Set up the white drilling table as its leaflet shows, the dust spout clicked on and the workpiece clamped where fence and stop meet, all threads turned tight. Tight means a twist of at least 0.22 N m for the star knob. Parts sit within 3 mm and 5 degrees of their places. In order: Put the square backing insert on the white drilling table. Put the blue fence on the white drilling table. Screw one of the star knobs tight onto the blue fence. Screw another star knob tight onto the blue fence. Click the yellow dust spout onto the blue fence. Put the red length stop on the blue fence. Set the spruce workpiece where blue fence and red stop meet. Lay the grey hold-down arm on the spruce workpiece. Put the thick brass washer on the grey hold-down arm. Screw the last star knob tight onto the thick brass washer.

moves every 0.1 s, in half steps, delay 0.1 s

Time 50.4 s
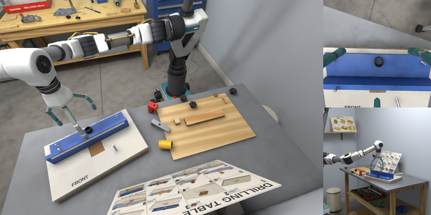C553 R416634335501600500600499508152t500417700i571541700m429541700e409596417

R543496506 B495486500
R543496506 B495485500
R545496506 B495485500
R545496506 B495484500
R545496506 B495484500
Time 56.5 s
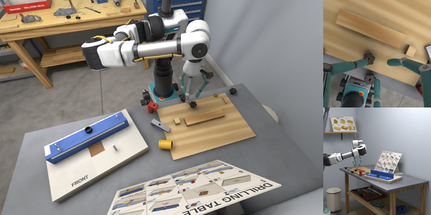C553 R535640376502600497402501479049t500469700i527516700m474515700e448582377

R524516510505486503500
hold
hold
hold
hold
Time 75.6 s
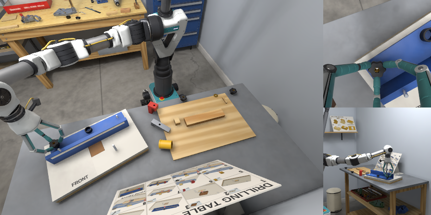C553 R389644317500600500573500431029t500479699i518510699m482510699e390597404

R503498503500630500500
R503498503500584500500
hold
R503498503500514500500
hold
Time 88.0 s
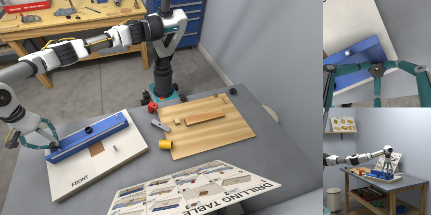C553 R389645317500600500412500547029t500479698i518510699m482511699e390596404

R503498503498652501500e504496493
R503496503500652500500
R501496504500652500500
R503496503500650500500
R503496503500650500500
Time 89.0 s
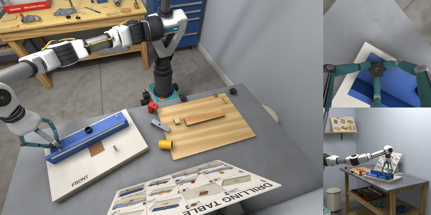C553 R389645317500600500593500536029t500479698i518510699m482510699e390597404

R503498503501652502500e507498496
R501496504501652502500i485494495m514491495
R501496504500652500500
R501498504500652500500
R501496504500652500500
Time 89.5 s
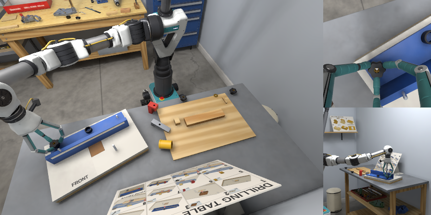C553 R389645317500600500575500434029t500479698i517510699m481510699e390596404

R501496504500630500500
R501496504500584500500
hold
hold
hold
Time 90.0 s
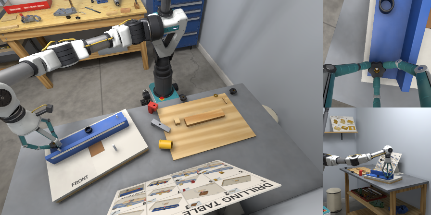C553 R389645317500600500517500401029t500479698i517510699m481510699e390597404

hold
Rt500508498i488495497m512493496
Rt500503499i496498499m504497499
Rt500499500i501500500m499500500
Ri501500500m499500500
R503496503t500498500i501501500m499501500
Rt500498500i501501500m498501500
Rt500498500
Ri502501500m498501500
R501496504i502501500
R501492504t500499501i502501500m499501500
R501486504498494501500t500498501
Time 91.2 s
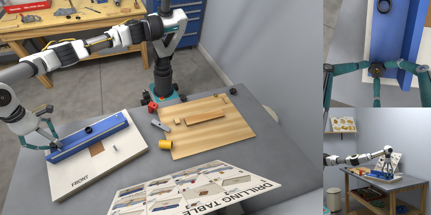C553 R389645317500600500515500401037t500475699i521513699m477512699e390597404

R501486504498456501500i501500500
R501490504500410500500
R501494504500374500500i501500500
R502496501500356500500
R503496503500350500500
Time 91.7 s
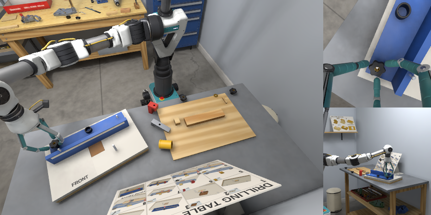C553 R389643317500600500561500421040t500473699i523513699m477513699e391596404

R503496503500350500500e507492494
R501496504500350500500
R501496504500348500500
R501496504498348501500
R501496504498348501500
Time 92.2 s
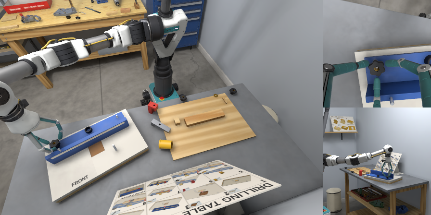C553 R389643317500600500598500518040t500473699i523513699m477513699e391595404

R501496504500348500500
R501496504500348500500
R503498503500348500500
R503498503500350500500
R501496504500350500500
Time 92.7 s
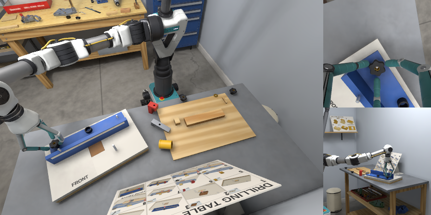C553 R389643317500600500530500595040t500473699i523513699m477513699e391596404

R501496504500348500500
R501496504498348501500e503494495
R503496503498348501500
R503496503500348500500
R503496503500348500500
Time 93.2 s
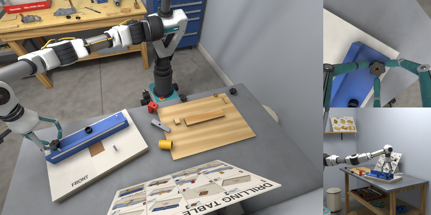C553 R389643317500600500429500571040t500473699i523513699m477513699e390595404

R501498504500348500500
R501498504500348500500
R501500504500348500500
R503502503502354499500t500502500i498499500m502499500
R501504504502392499500t500505500i496498500m504498500
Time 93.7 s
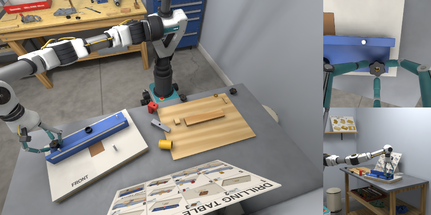C553 R389644317500600500405499470040t500473699i523513699m477513699e390595404

R501506504t500505500m504498500
Rt500505500i496498500m504498500
Rt500501500i496498500m504498500
Rt500505498i494496498m507496498
Rt500521492i474485489m526485489
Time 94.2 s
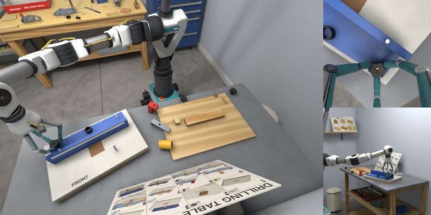C553 R389645317500600500422500438031t500478700i519511700m481511700e390596404

Rt500536485i457475477m543475477
Rt500541481i451472471m549472471
Rt500540482
Rm548471471
R501496502498520501500t500538483
R501496502498564501500
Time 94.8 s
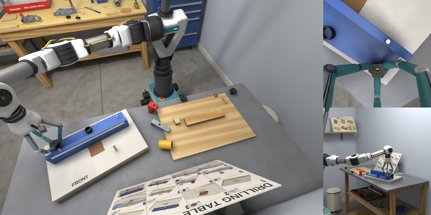C553 R389645317500600500420500439027t500481698i518510698m483510699e390596404

R501496502498604501500e506494492
R501496502499630498500
R501496502499640498500
R501496504500644500500
R501496504500644500500
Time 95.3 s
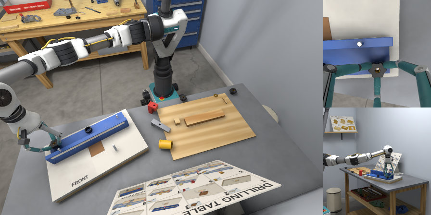C553 R389645317500600500401500511027t500481698i518510698m483510698e390595404

R501496504500644500500
R501496504500644500500
R501496504500644500500
R501496504500642500500
R502496506500642500500
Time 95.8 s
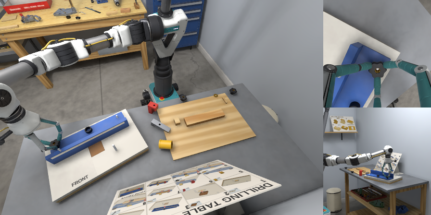C553 R389645317500600500468500595027t500481698i518510698m483511698e390596404

R502496506501644502500
R502496506501644502500e505494496
R504496505501644502500
R504496505500642500500
R504496505498630501500
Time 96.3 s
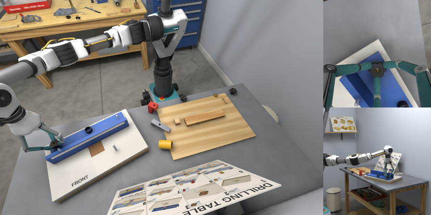C553 R389645317500600500565500576027t500481698i518510698m483510698e390596404

R504496505500600500500
R504496505500574500500
R504496505500556500500
R504496505500550500500
R504496505500548500500
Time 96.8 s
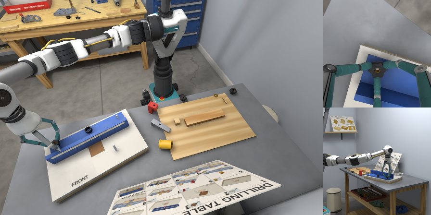C553 R389645317500600500596500528027t500481698i517510698m483510698e390596404

R506496505500546500500
R506496505500546500500
R505496503500546500500
R505496503500546500500
R505496503500546500500
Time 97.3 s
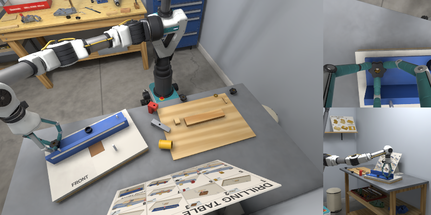C553 R389645317500600500600500498027t500481698i518510698m483510698e390596404

R506496505500548500500
R506496505500548500500
R505496503500548500500
R505496503500546500500
R505496503500546500500t500538484i450473471m548470471
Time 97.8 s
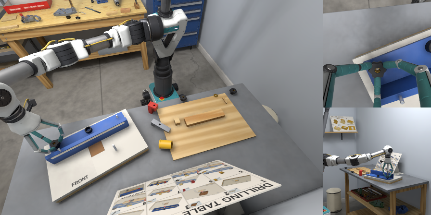C553 R389645317500600500592500461027t500481698i518510698m483511698e390597404

R505496503500546500500
R505496503500546500500
R505496503500548500500
R505496503500548500500
R505496503500548500500
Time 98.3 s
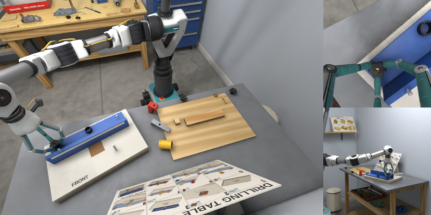C553 R389645317500600500574500433027t500481698i518509698m484511698e390597404

R505496503500546500500i449474471m546468471
R505496503500542500500
R506496505500534500500i448477471
R506496505500524500500m544466472
R506496505500520500500
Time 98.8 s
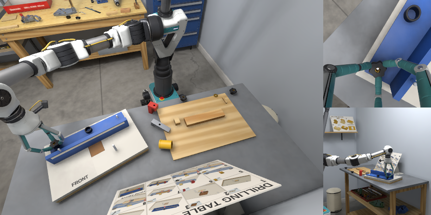C553 R389645317500600500553500415027t500481698i519508698m485512698e390597404

R505496503500518500500i447478470
R501496504500496500500m543465471
hold
Ri446479470m543464471
hold
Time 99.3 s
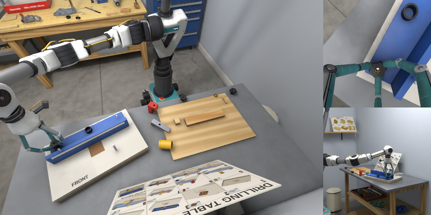C553 R389645317500600500552500415027t500481698i519509698m484512698e390597404

hold
R503496503500516500500
R503496503500532500500
R503496503500544500500t501537484i446479470m543463471
R503496503500544500500
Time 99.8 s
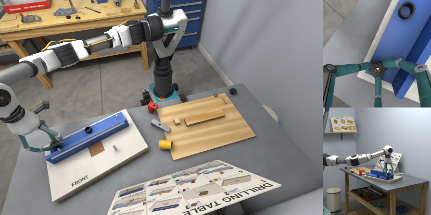C553 R389645317500600500541500409027t500481698i519509698m485512698e390597404

R502496506498532501500
Ri445481470m542462471
R503496503500510500500
R501496504500498500500
Rt501537484i444482469m541460471
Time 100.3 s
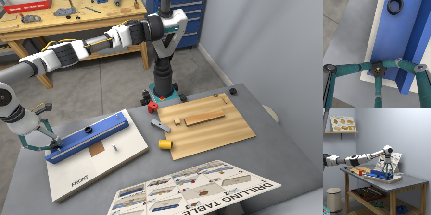C553 R389645317500600500530500405027t500481698i520508698m485512698e390597404

hold
Rt501537485i443483470m540460471
hold
Rt501521493i468487487m526479488
Rt500502499i497499499m503498499
Rt500499500i501500500m499500500
Rt500498500i500501500m498500500
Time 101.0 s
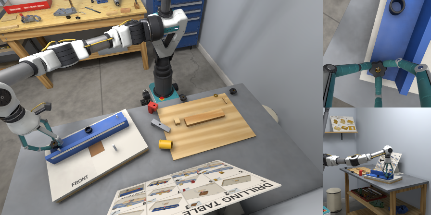C553 R388645317500600500532500405028t500481698i521509699m485513698e390597404

Rt500498500i500501500m498499500
Rt500498500i501501500m498500500
hold
Ri500501500
Rt500499500m498500500
Rt500498501i500502500m497500500
R503496503t500498501
hold
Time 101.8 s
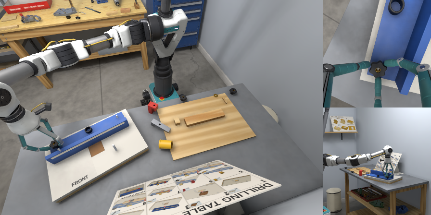C553 R388645317500600500531500405038t500475699i523512699m479514699e390597404

Rt500499500m499500500
Rt500499500i500501500
Rm499499500
Rm499499501
hold
Rt500499500
R501494504t500497501i502501501m498501500
R504484505t500495501i504503501m496502500
R508468506498498501500t500496500i504502500m496502500
R522444512497490503500
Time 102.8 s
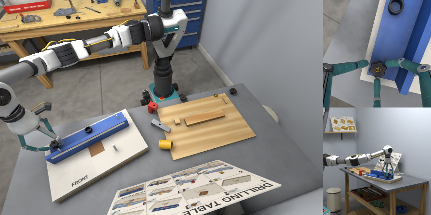C553 R389644317500600500531500405047t500470700i526515700m474515700e390597404

R541424519493482504500
R565418531490466507500
R585424540486450508500
R596446545484436511500
R601468547487428512500
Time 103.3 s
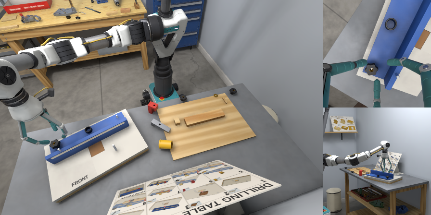C553 R400630321497600492551495414050t500469699i527515699m473515700e387595408

R604484549489422514500
R604494549489422514500
R603496547491422513500
R601498546491424513500
R601498546492424515500
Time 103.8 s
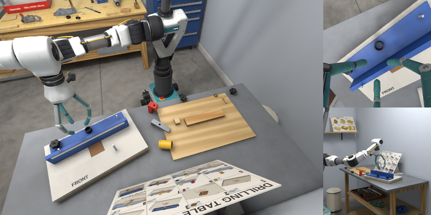C553 R419628329494598481586496449050t500469699i527515699m473515700e384597412

R601498547490424517500e498496501
R603498547490424517500
R603498547490424517500
R603498547492422517500
R603498547495422518500
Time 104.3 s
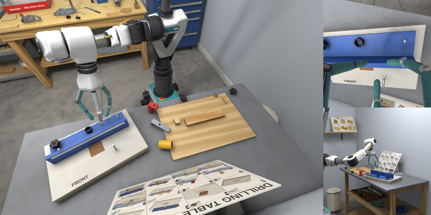C553 R440628337494596471600507502050t500469699i527515699m473515700e384597411

R601498547497424518500
R603498545499424517500
R603498545501424516500
R605498544501422516500e536484465
R605496546501420518500
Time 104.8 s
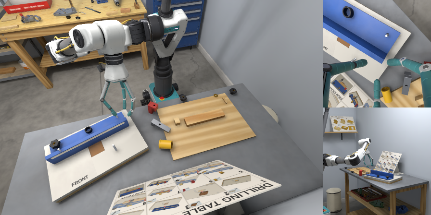C553 R461628346499594467582520554050t500469699i527515699m473515700e389595406

R605496546501420518500
R607498546501420516500
R607498544499420517500
R605498544498422515500
R603498545496422516500e555486461
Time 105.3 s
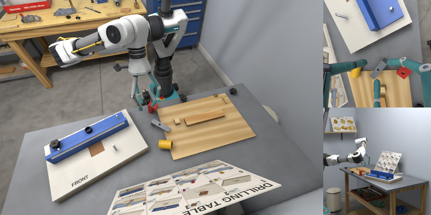C553 R484628355506595468536527589050t500469699i527515699m473515700e400591396

R605498544496422516500e560482462
R605496544494420516500
R607498546494420514500
R607498546494420514500
R607498546494420514500
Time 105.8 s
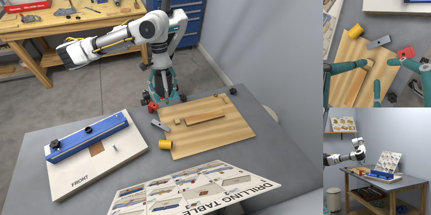C553 R508628365512595471473532591050t500469699i527515699m473515700e417587385

R607498546491420513500
R605498544489422514500
R602498543489422514500
R602498543491422513500e583490478
R604498543491422513500
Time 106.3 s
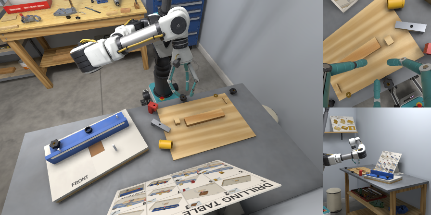C553 R530628373518595474425531559050t500469699i527515699m473515700e436584378

R604496543494422514500
R604496543496422516500
R606498542497422518500
R606498542497422520500
R604498541497424520500
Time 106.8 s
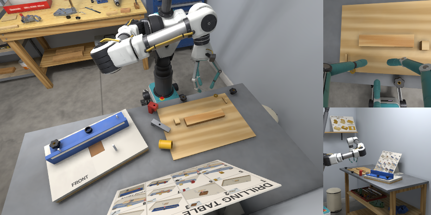C553 R552628382519596482403521508050t500469699i527515699m473515700e459582376

R602498541499424517500
R600500542499424517500
R602502541499424517500
R599512540499422517500
R597526538501422516500
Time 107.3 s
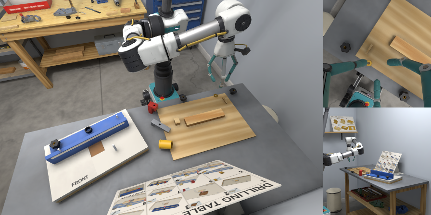C553 R573628391513599490411508455050t500469699i527515699m473515700e483582378

R592544536503422516500
R587558535502424514500
R585566534502432514500
R580566533504444513500
R567554528503460512500
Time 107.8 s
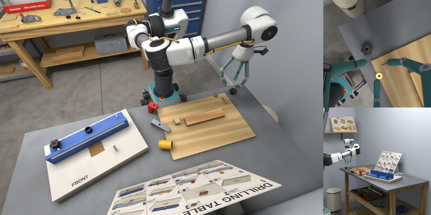C553 R591639398505600498446500416050t500469699i527515699m473515700e505587385

R550542523504474507500
R531524514
R514510506501494502500
hold
hold
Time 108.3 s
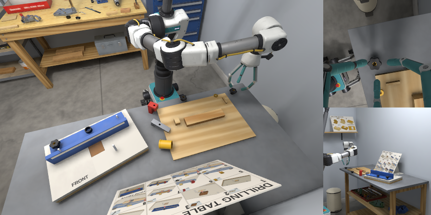C553 R599646401500600500460500409050t500469699i527515699m473515700e513590389

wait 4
R499500502
hold
hold
hold
R499502504
R497508505
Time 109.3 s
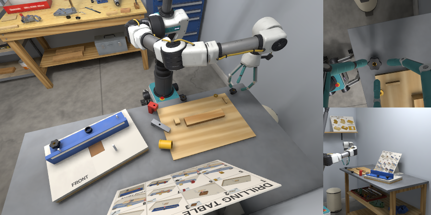C553 R599646401500600500460500409050t500469699i527515699m473515700e512590389

R498518507
R496526509
R497536511
R496540509
R498538507
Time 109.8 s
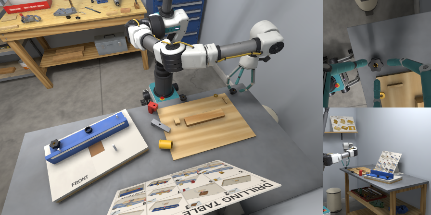C553 R598651402500600500460500409050t500469699i527515699m473515700e512593388

R498534507
R499524504
R501514502
hold
hold
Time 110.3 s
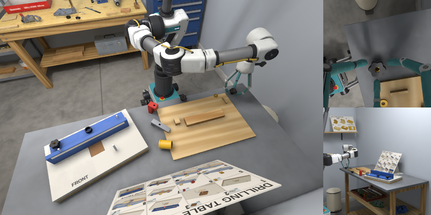C553 R598657403500600500460500409050t500469699i527515699m473515700e511596387

hold
Rt500505500i495498500m505497500
Rt500511500i490495500m510494500
Rt500512500i490494500m511494500
Rt500501499i498499499m503499499
Rt500505498i493496497m508496497
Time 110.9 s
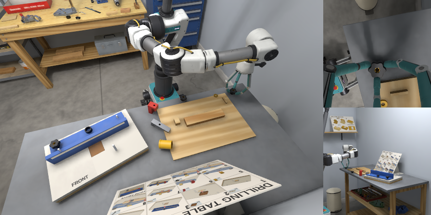C553 R598657403500600500460500409032t500478699i520512700m481511700e511596387

Rt500510497i487492495m513492495
Rt500512497i484491495m516491495
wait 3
R494486502499500498500
R485472500497500497500
R462446492495496491500
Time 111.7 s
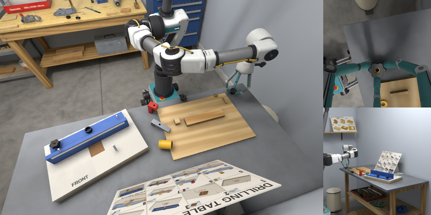C553 R598656403500600500460500409029t500479698i518511699m482510699e510595387

R440426486492492486500
R412410478486488481500
R395406475484484480500
R379416471479480479500
R372434469478478481500
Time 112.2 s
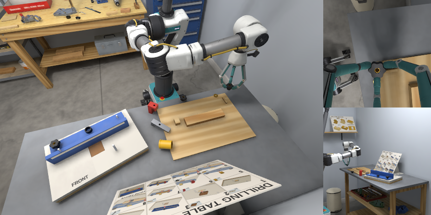C553 R583641398513599492466497406029t500479698i518511699m482510699e488587378

R365456465477478486500
R360476462479478492500
R355488461481478499500
R353494460483478505500e345510504
R353498460484480511500e352508514
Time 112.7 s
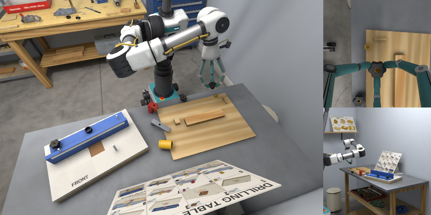C553 R555633389524595480481484403029t500479698i518511699m482510699e454587375

R355498459487480514500
R354498457489480518500
R354498457491480519500
R354498457492480521500
R354498457494480521500
